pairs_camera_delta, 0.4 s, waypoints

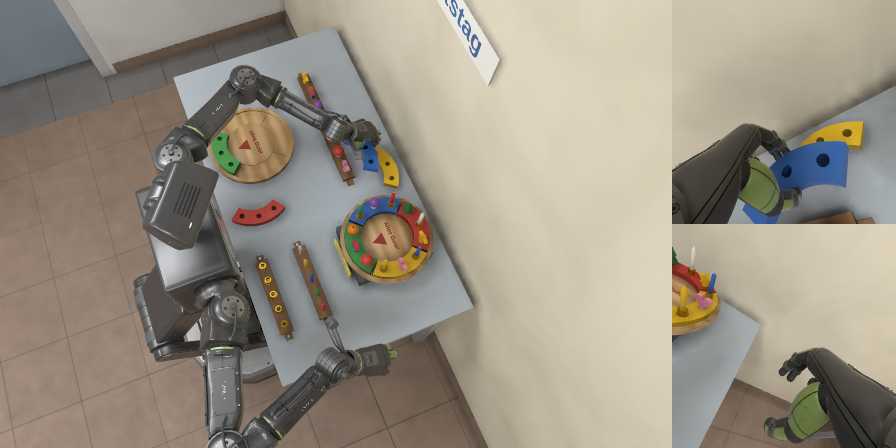R 99 356 1447, 4 34 94, 97 -23 4, 60, tips 15 9 125, 24 84 126, 6 84 125, -10 40 66, -21 39 60. L 99 -258 1816, 1 34 94, -85 50 -17, 43, tips 15 -17 124, 23 -75 125, 7 -75 125, -10 -42 56, -21 -41 52. Base. Camera 1712, 1 -36 -93

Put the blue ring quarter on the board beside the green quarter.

R: position x=+0 y=+0 z=+0 rotation rx=-0.1 ry=+0.0 rz=+0.0 grip=+1 thumb thumb_x=+0 thumb_y=+0 thumb_z=+0 index index_x=+0 index_y=+0 index_z=+0 middle middle_x=+0 middle_y=+1 middle_z=+0 ring ring_x=+0 ring_y=+0 ring_z=-1 little little_x=+0 little_y=+0 little_z=+0 | L: position x=-141 y=-50 z=+13 rotation rx=+0.0 ry=-9.2 rz=-24.4 grip=-15 thumb thumb_x=+1 thumb_y=-17 thumb_z=-3 index index_x=-1 index_y=+8 index_z=-1 middle middle_x=+0 middle_y=+9 middle_z=-2 ring ring_x=+0 ring_y=+0 ring_z=+0 little little_x=+0 little_y=+0 little_z=+0 | base forward=+0 left=+0 turn_left=+0.0
